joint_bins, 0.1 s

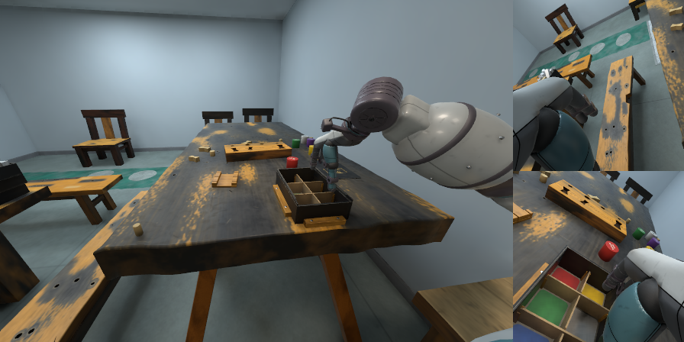R joints 11 82 52 132 67 -98 56, 536 -506 1091, 5 -3 -100, 88 -46 6, 78, tips 22 -8 153, 22 127 153, 8 54 93. L joints 150 58 -74 111 87 -99 53, 649 251 1287, 0 0 -100, -100 0 0, 119, tips 21 14 152, 30 -130 154, 6 -130 154. Torso joints 341. Base. Head -34 24. Camera 239 -52 1325, 76 -51 -41, -56 -83 0

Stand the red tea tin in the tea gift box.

126 136 123 119 127 133 133 139 128 131 128 128 125 127 128 128 128 128 128 128 128 128 128 128 255 128 128 128 128 128 128 128 128 128 128 128 128 128 128 128
